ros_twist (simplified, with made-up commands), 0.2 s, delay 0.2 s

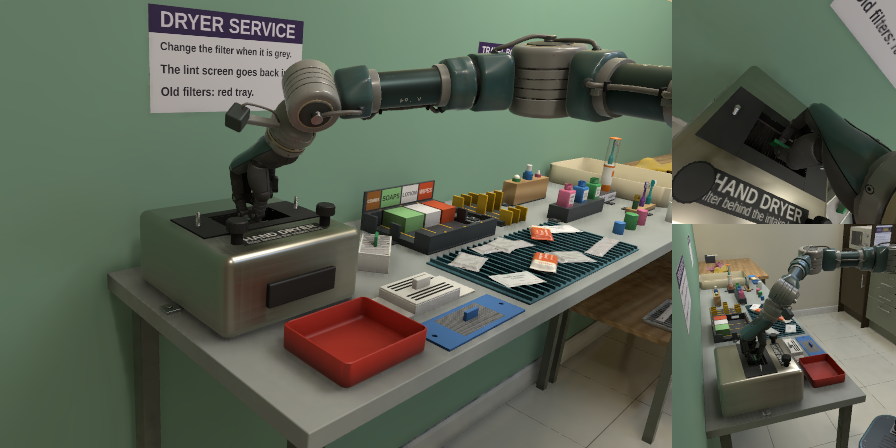R 673 -379 112, -1 0 -100, 82 -57 -1, 0, tips 15 39 124, 18 54 125, 6 44 71, -10 40 64, -21 39 58. Base. Camera 404 398 372, 17 -94 -30, -98 -20 8

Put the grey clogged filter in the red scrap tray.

twist: {linear: {x: 0.003, y: -0.004, z: 0.089}, angular: {x: 0.00, y: 0.00, z: 0.00}}
gripper: {position: 0.000}
thumb: {thumb_x: 0.000, thumb_y: 0.000, thumb_z: 0.000}
index: {index_x: 0.000, index_y: 0.000, index_z: 0.000}
middle: {middle_x: 0.000, middle_y: 0.000, middle_z: -0.013}
ring: {ring_x: 0.000, ring_y: -0.001, ring_z: -0.013}
little: {little_x: -0.003, little_y: 0.000, little_z: -0.008}
cmd_vel: {linear: {x: 0.000, y: 0.000}, angular: {z: 0.00}}
